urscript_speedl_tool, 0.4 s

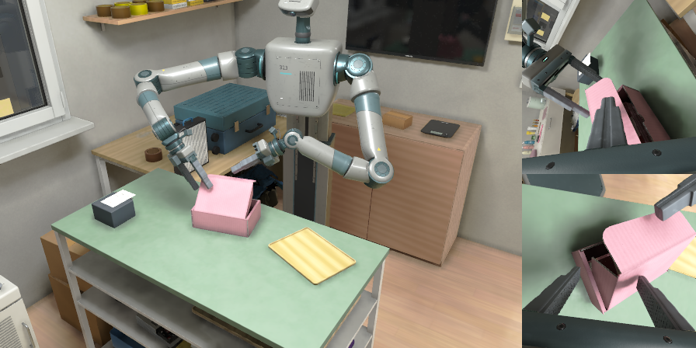R -242 860 1524, 49 86 -13, 59 -44 -67, 98. L -115 813 1564, -87 49 1, 41 71 57, 0. Base. Camera 1000, -1 47 88, 100 2 0

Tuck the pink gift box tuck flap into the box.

speedl(in_tool([0.005, -0.008, 0.009, -0.05, -0.10, -0.07]), a=5) # right
rq_move(60) # right
speedl(in_tool([-0.036, 0.040, 0.105, 0.00, 0.00, 0.00]), a=5) # left
rq_move(255) # left
set_base([0.000, 0.000, 0.000])
